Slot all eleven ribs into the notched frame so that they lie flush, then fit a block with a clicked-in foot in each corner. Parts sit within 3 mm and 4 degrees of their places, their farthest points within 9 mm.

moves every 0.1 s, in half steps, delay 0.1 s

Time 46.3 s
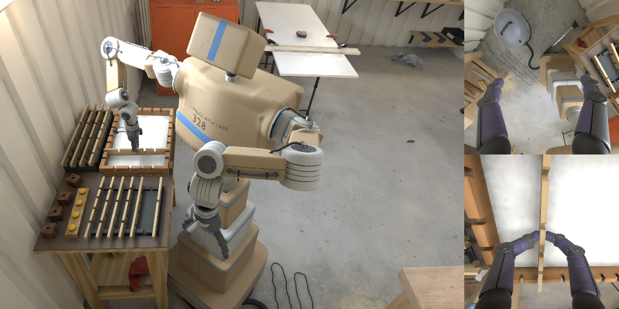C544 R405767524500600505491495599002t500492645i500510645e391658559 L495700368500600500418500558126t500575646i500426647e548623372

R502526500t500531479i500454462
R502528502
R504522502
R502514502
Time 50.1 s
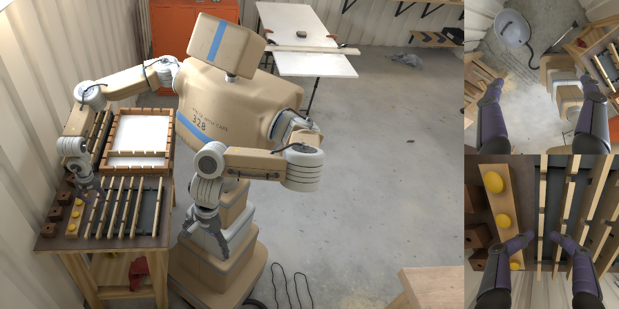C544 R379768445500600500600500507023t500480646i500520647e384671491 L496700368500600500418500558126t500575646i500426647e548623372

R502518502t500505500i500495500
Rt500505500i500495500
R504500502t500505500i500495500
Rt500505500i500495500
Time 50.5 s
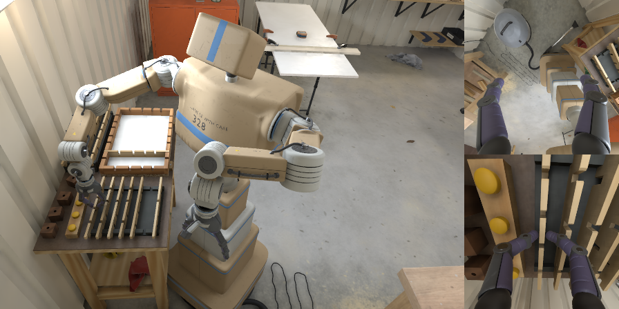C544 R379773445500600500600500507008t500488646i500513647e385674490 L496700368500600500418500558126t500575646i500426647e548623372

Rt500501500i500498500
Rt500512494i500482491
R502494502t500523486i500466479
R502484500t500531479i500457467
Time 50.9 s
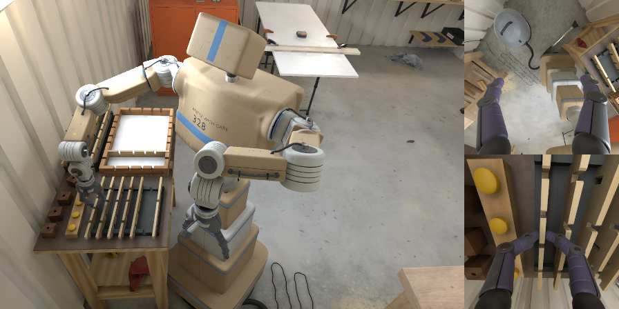C544 R379773445500600500600500507005t500490646i500511647e385674490 L496700368500600500418500558126t500575646i500426647e548623372

R502468500502502500500
R502446502t500529481i500457468
R504428502504500501500
R504420502506500501500e493450489
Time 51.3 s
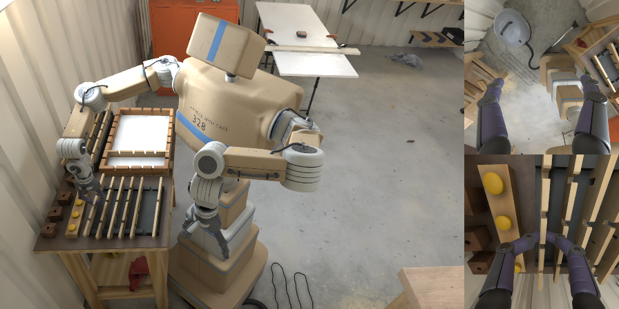C544 R379767446500600501600500506002t500492645i500511646e384671491 L496700368500600500418500558126t500575646i500426647e548623372

R505422511506504501500e493450495
R509438541506514499500
R515460574504524499500
R516480597502530498500
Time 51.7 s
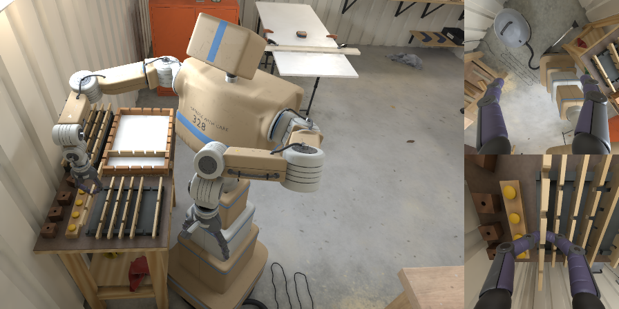C544 R380751451500600505600500499002t500492645i500511646e380660499 L496701367500600500418500558126t500575646i500426647e548623372

R516492607500534498500
R518498609501536496500
R518500611501536496500
R520498611500538498500
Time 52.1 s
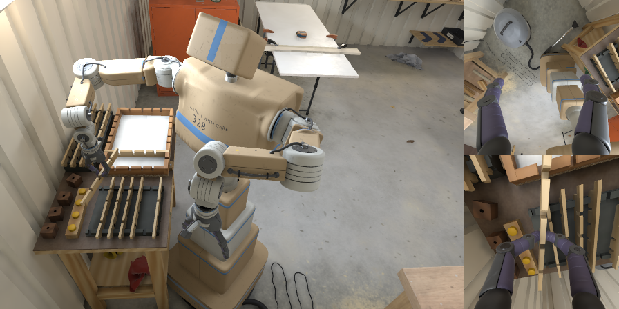C544 R383750474502600505597499475002t500492645i500511646e378661522 L496700368500600500418500558126t500575646i500426647e548623372

R518496609500536498500
R520496611500536498500
R518498609500536498500
R518498607500536498500
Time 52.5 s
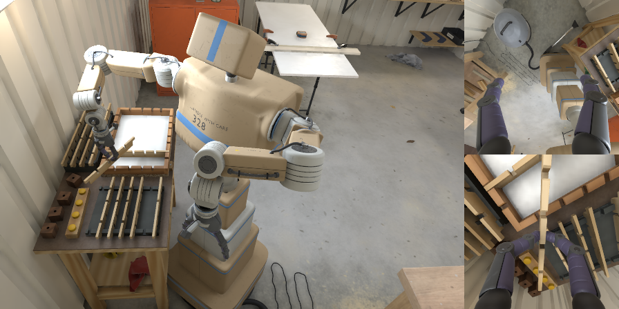C544 R386750495504600503588498452002t500492645i500511646e382659540 L496700368500600500418500558126t500575646i500426647e548623372

R518498611500536498500
R518496609500536498500
R518496609500536498500e573478590 Le496498501
R518496607500536498500
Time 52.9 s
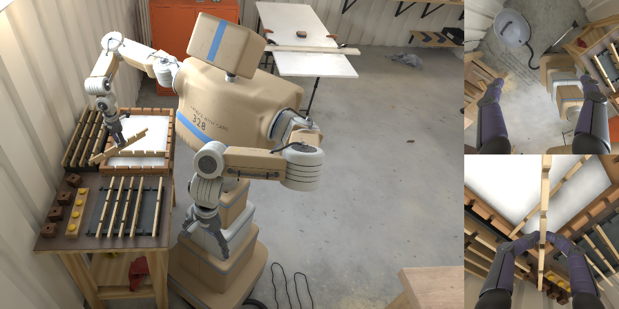C544 R390750518506600502572497430002t500492645i500511646e393654562 L496700368500600500418500558126t500575646i500426647e548623372

R520498608500536500500
R520498613500536500500
R518496609498536500500e588476554
R518498609500536500500e583486543
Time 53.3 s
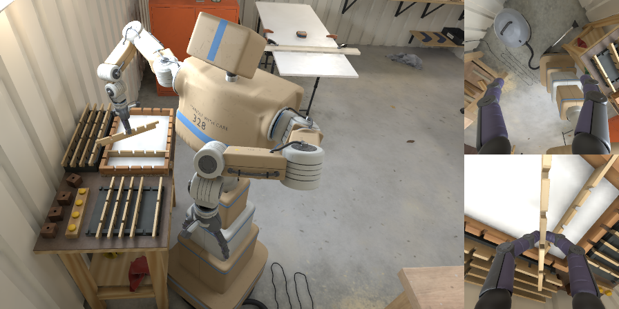C544 R394750544507600499548496412002t500492645i500511646e417647581 L496700368500600500418500558126t500575646i500426647e548623372

R518502609500536500500
R518508607500534500500
R519514605500534500500
R515518589502530500500
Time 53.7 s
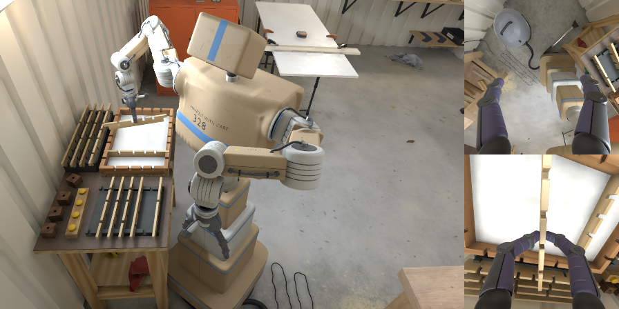C544 R397751564507600497526495404002t500492645i500511646e428645586 L496700368500600500418500558126t500575646i500426647e548623372

R513518570502522500500
R508518543502514500500e513518506
R505514521
R505508509500502500500
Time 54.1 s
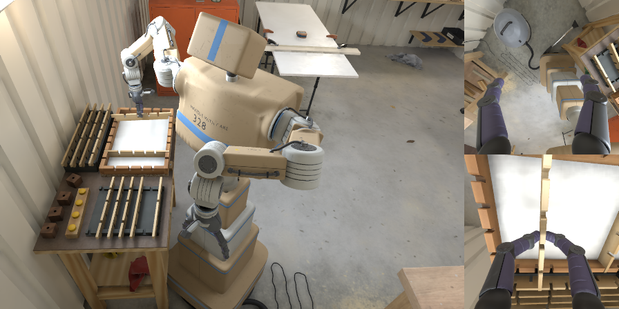C544 R400756579506600496509495401002t500492645i500511646e434648588 L496700368500600500418500558126t500575646i500426647e548623372

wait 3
R502496500
Rt500528482i500457467
hold
hold
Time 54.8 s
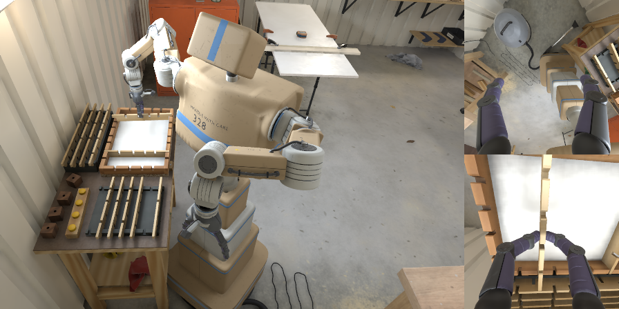C544 R400757580507600496508495400002t500492645i500511646e434649588 L496700368500600500418500558126t500575646i500426647e548623372

hold
R502512500500500502500
R502524500498500502500
R498522500
R494514501
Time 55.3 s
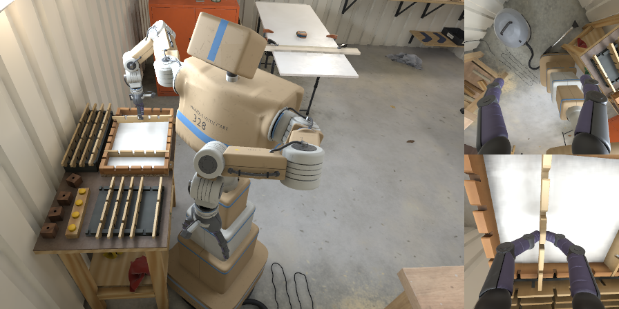C544 R400761580506600495508494401002t500492645i500511646e434651588 L496700368500600500418500558126t500575646i500426647e548623372

R500520500499500506500
R506530499498500512500
R506522499
hold
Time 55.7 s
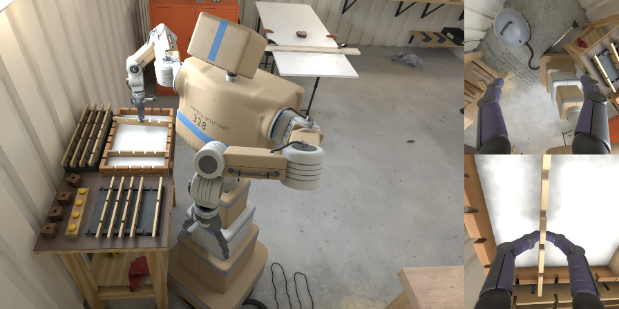C544 R400767580501600494508494401002t500492645i500510646e435655588 L496700368500600500418500558126t500575646i500426647e548623372

R502498500
hold
R502498500
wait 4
R504496501
R508494501
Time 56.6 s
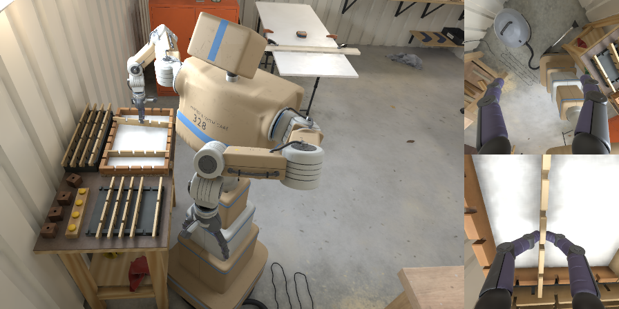C544 R400767580501600494509494401002t500492645i500510646e435655588 L496700368500600500418500558126t500575646i500426647e548623372

R512494502
R514496502500500500500
hold
R512498502
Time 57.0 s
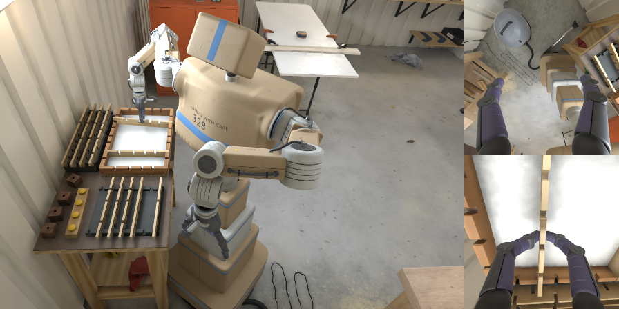C544 R400767580500600494509494401002t500492645i500510646e436655589 L495700368500600500418500558126t500575646i500426647e548623372

R508500501
R504504501
R502510500
R500512500
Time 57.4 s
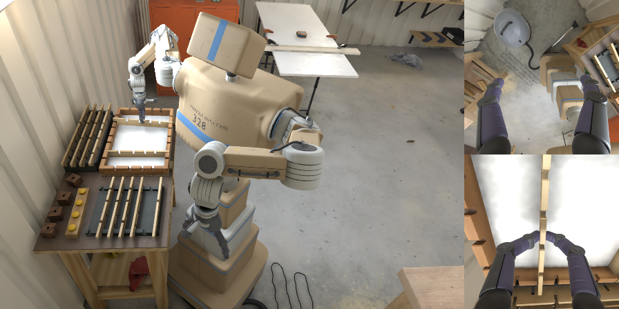C544 R400768580500600494509494401002t500492645i500510646e436656588 L496700368500600500418500558126t500575646i500426647e548623372

hold
R502502500
hold
hold
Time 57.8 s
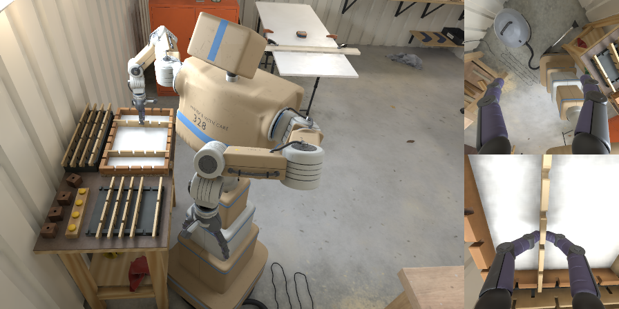C544 R400769580501600494509494401002t500492645i500510646e435657588 L496700368500600500418500558126t500575646i500426647e548623372

R502502500t500529481i500455463
R502506500t500530480i500454461
R502512500i500453461
R502516500t500531480
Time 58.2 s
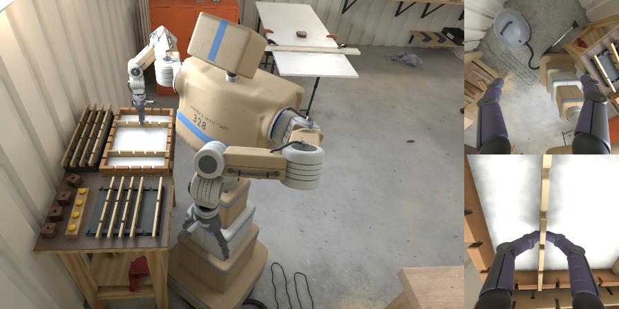C544 R400770580501600494509494401001t500492645i500510645e435657588 L496700368500600500418500558126t500575646i500426647e548623372

R502514500
R502512500
Rt500532478i500454464
hold
hold
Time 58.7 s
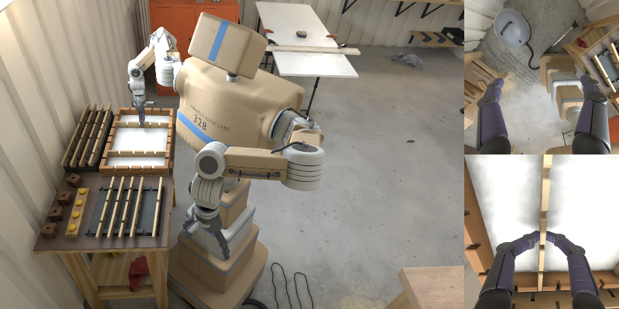C544 R400771580501600494509494401001t500493644i500511645e434658588 L496701368500600500418500558126t500575646i500426647e548623372

R502504500t500517491i500473486
R502494500t500499500i500499500
R502484500502500500500t500498500i500501500
R502468500504502501500t500496500i500503500
R497440496506508501500t500491500i500507499
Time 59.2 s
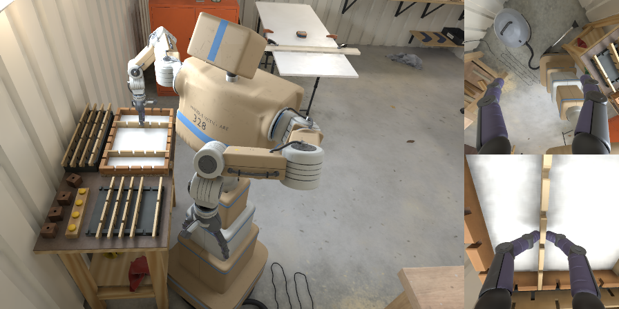C544 R400770580501600494509494401006t500490645i500513646e434657588 L495700368500600500418500558126t500575646i500426647e548623372

R488422486508516501500t500490501i500508500
R467438472506536501500i500506500e488480496
R445464459504558501500i500503501
R434486451502568500500
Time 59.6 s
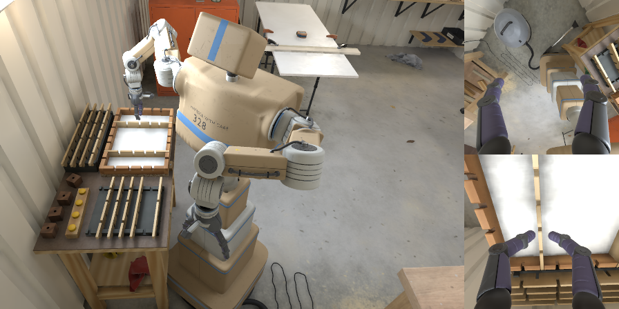C544 R396757578500600499494499400023t500481645i500520646e435650588 L496700368500600500418500558126t500575646i500426647e548623372

R432496449500572500500
R434498449498572500500
R434498449500572500500
R434498449500572500500
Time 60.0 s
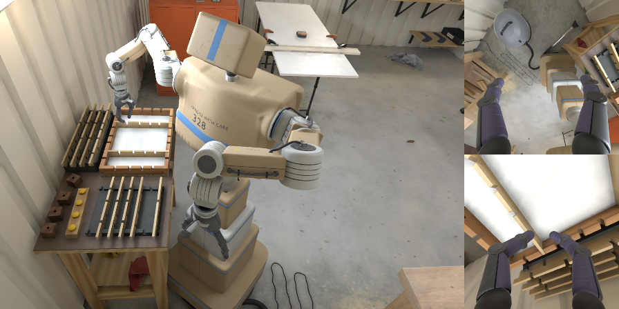C544 R381756567500600500446500416024t500480646i500521647e422654584 L495700368500600500418500558126t500575646i500426647e548623372

R436498451500570502500e440526464
R436498451500568502500
R438498452500566500500
R447498459500558500500
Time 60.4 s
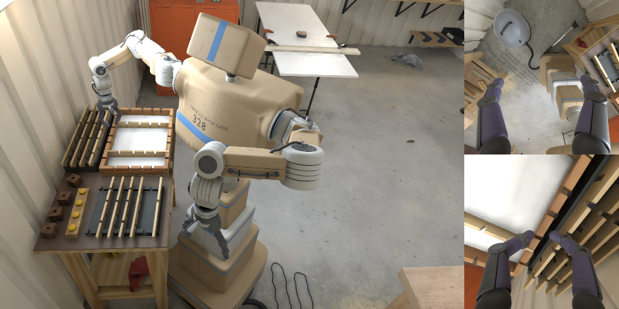C544 R364756555500600500409500459024t500480646i500521647e405660574 L496700368500600500418500558126t500575646i500426647e548623372

R456500466500550502500
R473502478500532502500
R485504488500518502500
R497502496500508500500
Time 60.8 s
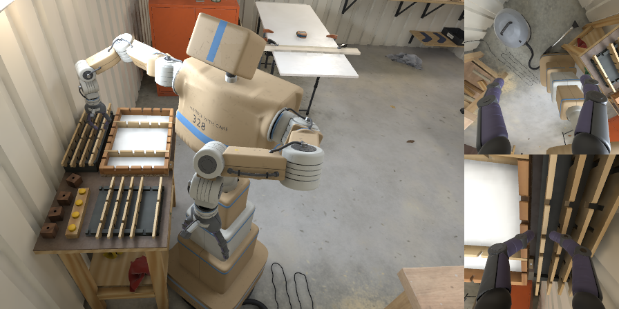C544 R356757549500600500401500488024t500480646i500521647e399660568 L496700368500600500418500558126t500575646i500426647e548623372

hold
hold
hold
hold
R504512502t500504501i500495500
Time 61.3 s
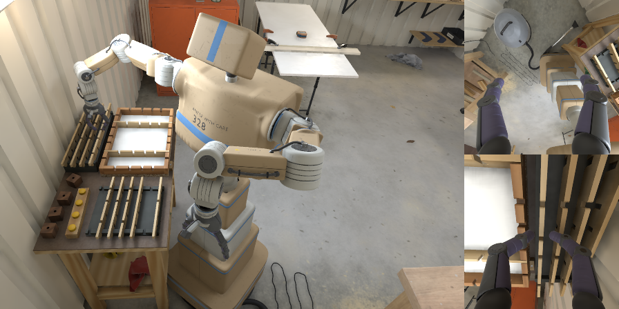C544 R355757548500600500400500492024t500480646i500521647e398660567 L496700368500600500418500558126t500575646i500426647e548623372

R504524502
R502524502t500505500i500495500e484492482
R502518500t500506500i500494500
R504508501t500506500i500495500
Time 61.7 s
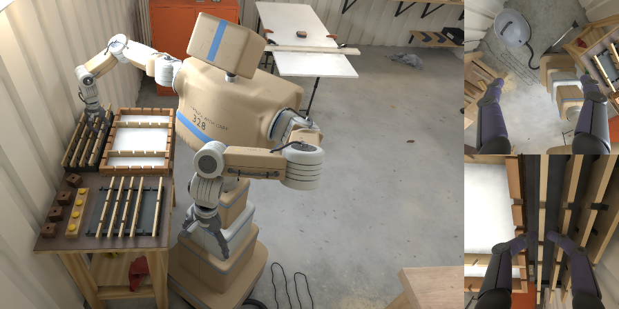C544 R355763549500600500400500492013t500485646i500515647e395659564 L496700368500600500418500558126t500575646i500426647e548623372

Rt500505500i500495500
Rt500506500i500495500
Rt500506497i500492496
Rt500518490i500474485
R504496501t500528482i500460472
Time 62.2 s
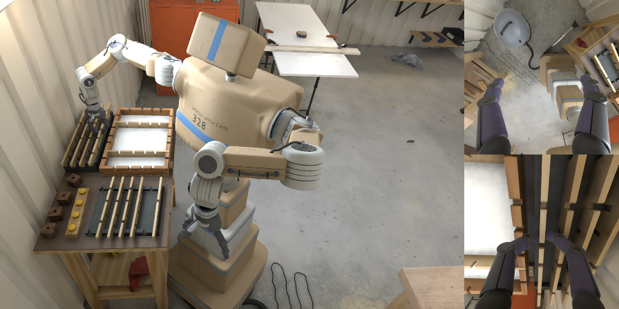C544 R355763549500600500400500492005t500490647i500512647e395659564 L496700368500600500418500558126t500575646i500426647e548623372

R504484501502500500500t500531479i500457467
R504470501t500530480i500457468
R502450498502500502500t500529481
R506432499504498501500
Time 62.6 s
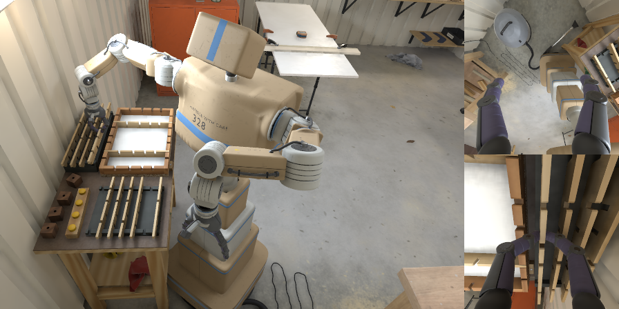C544 R355760549500600501400500492002t500492645i500510646e397658567 L496700368500600500418500558126t500575646i500426647e548623372

R522428503504492501500
R542438505504482502500e532480534
R569460509501464506500e551466545 Le496500501
R591480512501448506500
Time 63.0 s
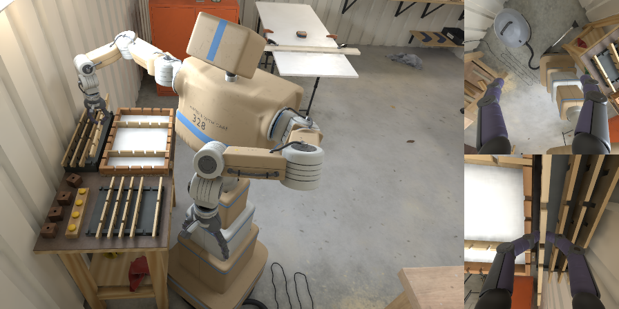C544 R361746549497600503402498482002t500492645i500510646e406654575 L496700368500600500418500558126t500575646i500426647e548623372

R593492512499440504500
R581496511498436502500
R567498509498432500500
R553498509498432500500
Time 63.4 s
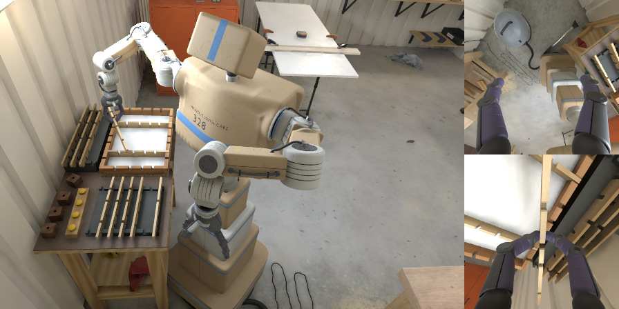C544 R377745551493600501416495446002t500492645i500510646e417651582 L496700368500600500418500558126t500575646i500426647e548623372

R549498508500432500500e540490517
R549498508500434500500e538494515
R551496509500434498500e537494513
R553496509500434498500
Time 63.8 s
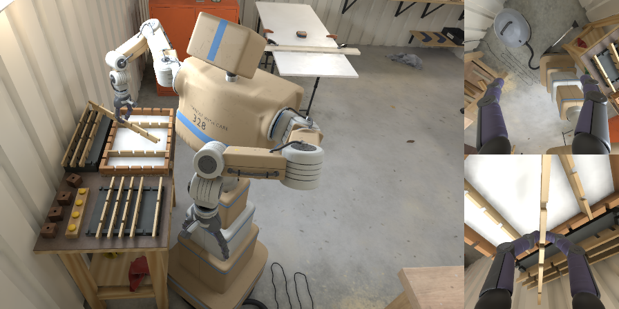C544 R388746552493600498453495412002t500492645i500510646e427648586 L496700368500600500418500558126t500575646i500426647e548623372

R559498510500432498500
R561498510500434500500
R561496508498434500500e538478505
R560496508500432500500e524458499
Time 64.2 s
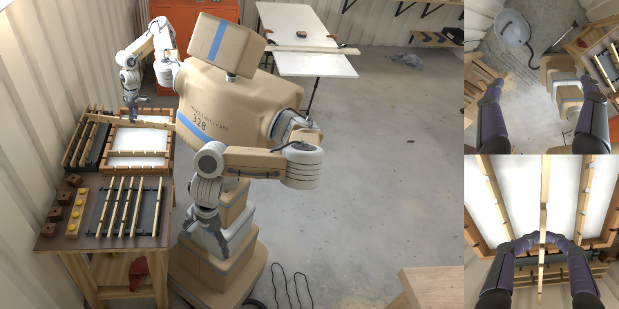C544 R399746554496600495499495400002t500492645i500510646e436646588 L496700368500600500418500558126t500575646i500426647e548623372

R549498508500432500500e501442490
R535498507500434500500e482440484
R521496507500434500500e467446478
R511496506500434500500e464460479
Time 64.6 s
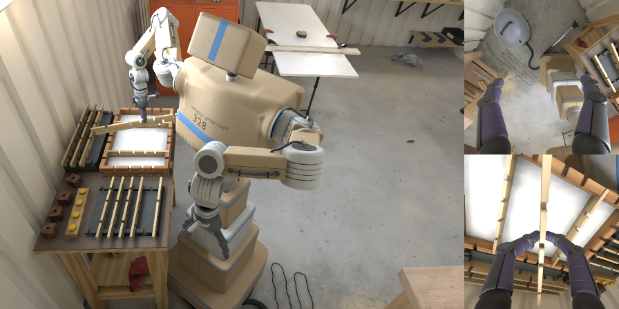C544 R410746556499600494553495415002t500492645i500510646e435632585 L496700368500600500418500558126t500575646i500426647e548623372

R505496505500434500500
R503496504500434500500
R503498504500434500500
R504500502500432500500
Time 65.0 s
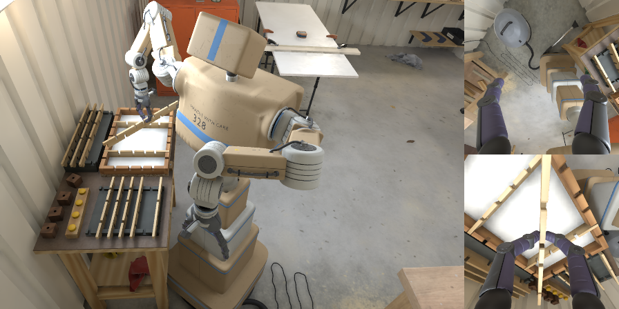C544 R411746556502600494583495445002t500492645i500510646e431630583 L496700368500600500418500558126t500575646i500426647e548623372

R502512502500432500500
R502526502500438500500
R502544502500452502500e472542500
R502552502500464502500e473548503
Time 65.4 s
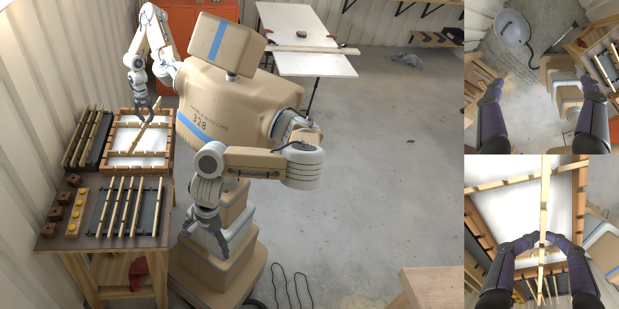C544 R411749557505600496599495490002t500492645i500510646e426631582 L496700368500600500418500558126t500575646i500426647e548623372

R502542502500480500500
R504524502500492500500t500528482i500457467
R504510501
hold
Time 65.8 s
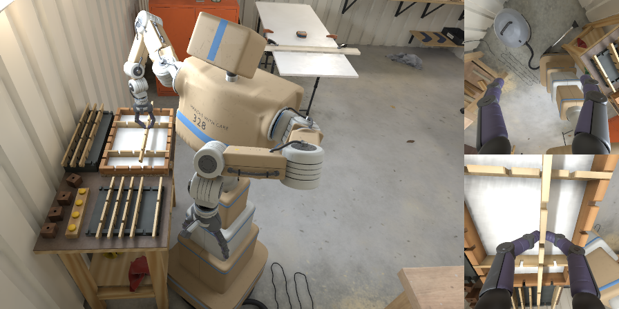C544 R411758557505600497600495508002t500492645i500510646e421639582 L496700368500600500418500558126t500575646i500426647e548623372

hold
R502496500
hold
hold
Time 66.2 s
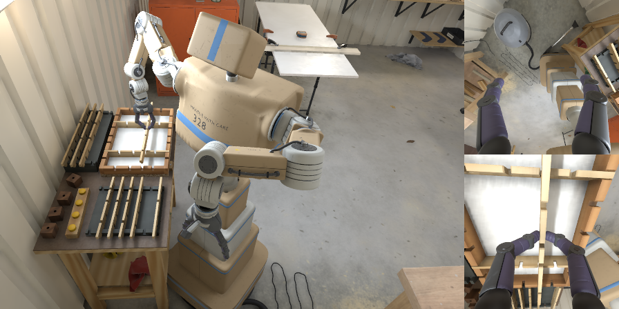C544 R411759557505600497600495508002t500492645i500510646e421640582 L496700368500600500418500558126t500575646i500426647e548623372

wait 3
R502498498502500502500
R502498496504500502500
hold
R504502501
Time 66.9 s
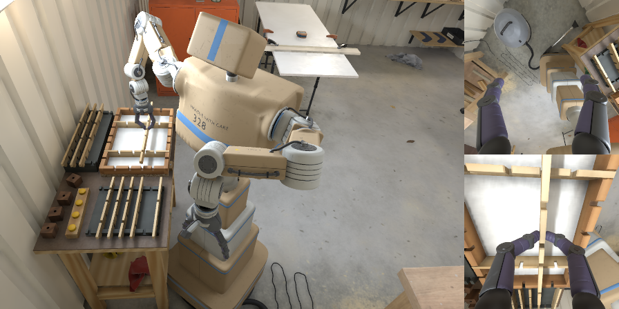C544 R411759557504600498600496508002t500492645i500510646e421640582 L496700368500600500418500558126t500575646i500426647e548623372

R504520502
R502536500
R502536500
R502528498
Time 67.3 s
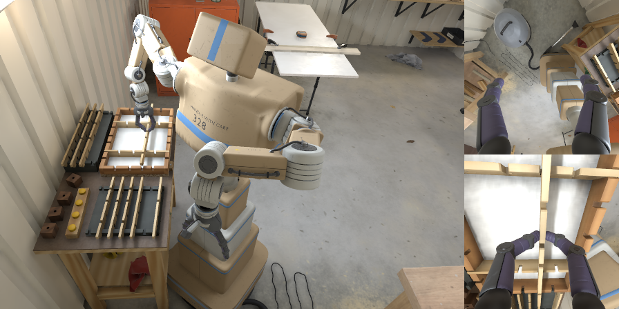C544 R411763557504600498600496508002t500492645i500510646e418643582 L496700368500600500418500558126t500575646i500426647e548623372

R502514500
hold
hold
hold
